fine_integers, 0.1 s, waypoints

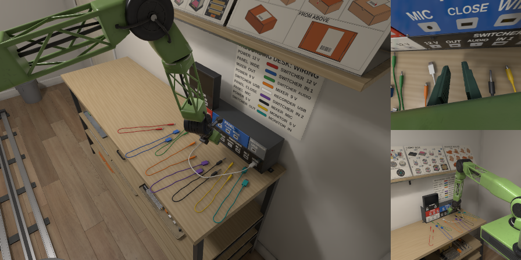R 1028 -11 873, 54 19 -82, 33 -94 0, 26. Base. Camera 483 -692 1676, 41 65 -65, 85 -53 1
102817,-1092,87333,-28627,-4923,-9067,2569,0,0,0

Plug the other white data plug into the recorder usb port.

101609,3527,87234,-28354,-5644,-8982,2569,3,-45,-3
